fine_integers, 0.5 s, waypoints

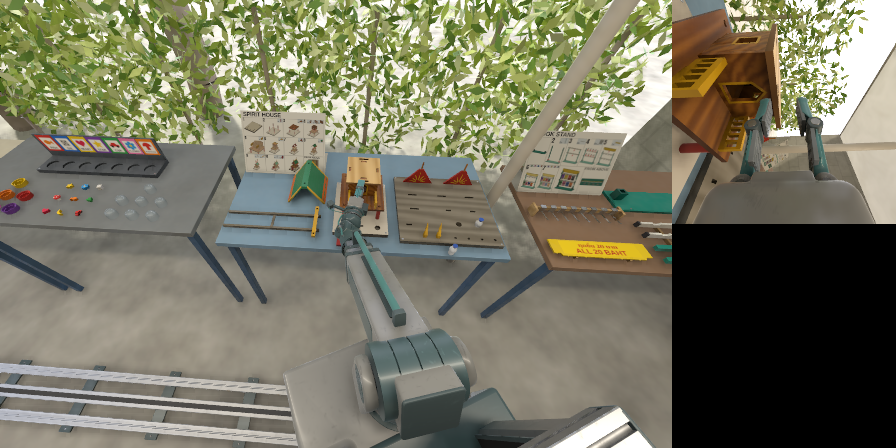R 690 -203 189, 83 -56 1, -1 1 100, 32. Base. Camera 25 144 909, 58 -21 -79, -34 -94 0
68963,-20257,18948,14232,7509,7604,3174,0,0,0

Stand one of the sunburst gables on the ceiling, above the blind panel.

70835,-28207,23323,15842,5689,3264,2582,6,25,-1
